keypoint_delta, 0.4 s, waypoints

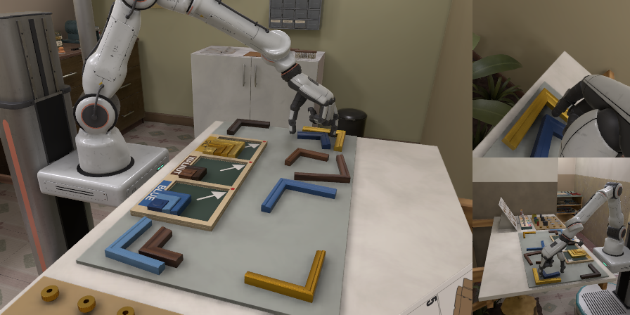R 252 435 1151, 0 100 0, 98 0 -21, 72, tips 21 2 177, 21 130 178, 9 62 105, -14 57 93, -30 55 84. Base. Camera 472, 0 42 91, 100 0 0

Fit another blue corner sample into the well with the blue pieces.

R500507499510501499491500503t500507500i500494500m500500500l501500500
